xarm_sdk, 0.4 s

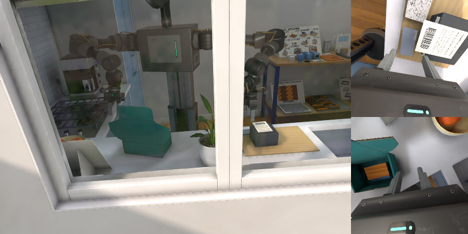R 521 -188 198, 34 -1 -94, -1 -100 0, 40. L 285 536 118, 0 0 -100, 94 35 0, 68. Base. Camera 1636 615 779, -84 -33 -43, -32 94 -9
right.set_servo_cartesian([521.3, -187.6, 198.1, 179.9, -19.9, -0.8])
right.set_gripper_position(312)
left.set_servo_cartesian([284.8, 535.8, 117.5, -180.0, -0.2, 110.4])
left.set_gripper_position(525)
base.move(0.0, 0.0, 0.0)

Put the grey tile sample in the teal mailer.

right.set_servo_cartesian([521.2, -187.6, 198.2, 180.0, -19.9, -0.8])
left.set_servo_cartesian([289.6, 510.7, 81.2, -180.0, -0.1, 112.5])
left.set_gripper_position(487)
base.move(0.2, 0.0, 0.0)
